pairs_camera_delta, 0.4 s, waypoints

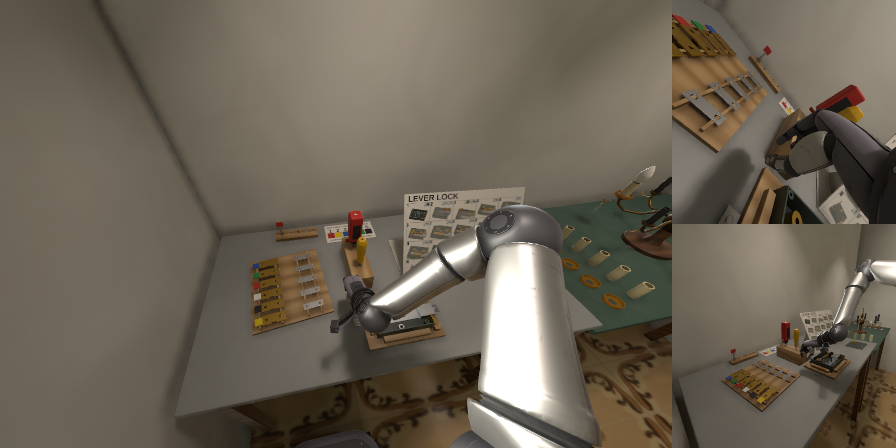R 36 209 671, -7 54 84, -22 -83 51, 9, tips 12 24 105, 13 54 105, 5 36 62, -8 34 55. Base. Camera 1510, 0 -73 -68

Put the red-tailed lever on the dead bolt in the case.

position x=-175 y=-23 z=+42 rotation rx=-10.2 ry=+0.5 rz=-4.0 grip=+1 thumb thumb_x=+0 thumb_y=+0 thumb_z=+0 index index_x=+0 index_y=+0 index_z=+0 middle middle_x=+0 middle_y=+0 middle_z=+0 ring ring_x=+0 ring_y=+0 ring_z=-1 | base forward=+0 left=+0 turn_left=+0.0
